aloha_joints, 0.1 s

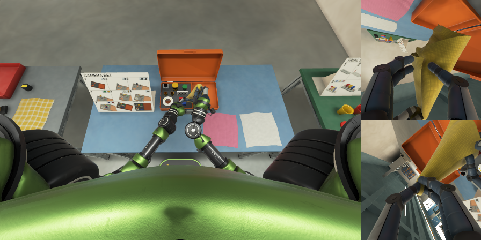R joints -42 -21 120 -102 -64 -64, 492 -106 350, 94 -6 -35, -27 52 -81, 0, tips 0 -3 146, 12 4 147, -12 6 148. L joints -33 -14 99 -57 -17 -42, 486 -81 208, 48 -82 -31, 87 50 0, 28, tips 0 23 146, 12 -22 147, -12 -22 147. Torso joints 823. Base. Head 0 69. Camera 88 0 953, 36 0 -93, 0 -100 0
[-0.572, -0.248, 1.736, -0.995, -0.289, -0.739, 0.22, 0.000, 0.023, 0.146, 0.012, -0.022, 0.147, -0.012, -0.022, 0.147, -0.736, -0.359, 2.096, -1.783, -1.116, -1.125, 0.00, 0.000, -0.003, 0.146, 0.012, 0.004, 0.147, -0.012, 0.006, 0.148, 0.823, 0.000, 0.000, 0.000, 0.000, 1.199]

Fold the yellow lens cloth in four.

[-0.606, -0.233, 1.723, -1.044, -0.318, -0.686, 0.22, 0.000, 0.023, 0.146, 0.012, -0.023, 0.147, -0.012, -0.022, 0.147, -0.736, -0.359, 2.096, -1.784, -1.116, -1.125, 0.00, 0.000, 0.011, 0.138, 0.012, -0.008, 0.141, -0.012, -0.008, 0.142, 0.823, 0.000, 0.000, 0.000, 0.000, 1.197]
